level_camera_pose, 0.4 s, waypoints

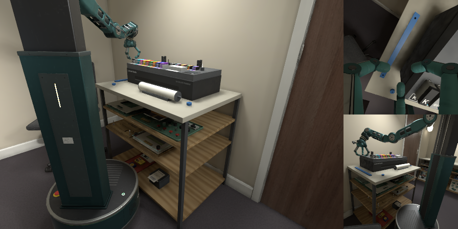R -326 158 1558, 8 100 2, 71 -4 -71, 48, tips 0 -32 137, 28 16 136, -28 16 137. Base. Camera 1107, 1 38 92, 100 -2 0
R419540639508600502571496429048t500500500i500500500m500500500 B500500500

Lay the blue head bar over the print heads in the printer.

R419563639508600502571496429048t500499500m499500500
